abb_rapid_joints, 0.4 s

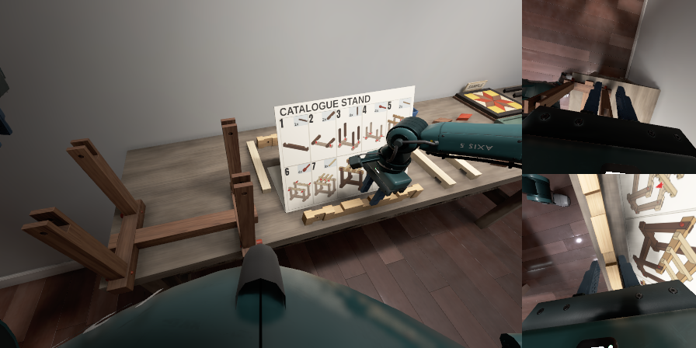R joints 93 54 -117 95 -91 65 -64, 467 -304 865, 0 0 -100, 97 26 0, 35. L joints 115 72 -97 101 89 -116 130, 399 445 1128, -6 25 -97, 97 25 0, 26. Torso joints 424. Base. Head 0 48. Camera 108 0 1350, 67 0 -74, 0 -100 0
T_ROB_R: MoveAbsJ [92.8,53.6,-117.1,95.0,-90.6,65.1,-63.8], vmax, fine, tool0;
T_ROB_R: g_MoveTo 34.9;
T_ROB_L: MoveAbsJ [115.4,72.5,-96.9,101.3,89.1,-115.6,130.3], vmax, fine, tool0;
T_ROB_L: g_MoveTo 26.4;
Set_torso [424.0];
Set_base [0.0,0.0,0.0];
Set_head [-0.1,47.9];

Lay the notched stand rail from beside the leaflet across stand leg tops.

T_ROB_R: MoveAbsJ [89.7,51.4,-119.5,92.1,-91.6,60.3,-63.9], vmax, fine, tool0;
T_ROB_L: MoveAbsJ [115.4,72.5,-96.9,101.3,89.1,-115.5,130.3], vmax, fine, tool0;
Set_base [0.1,-0.1,0.0];
Set_head [-0.2,47.8];
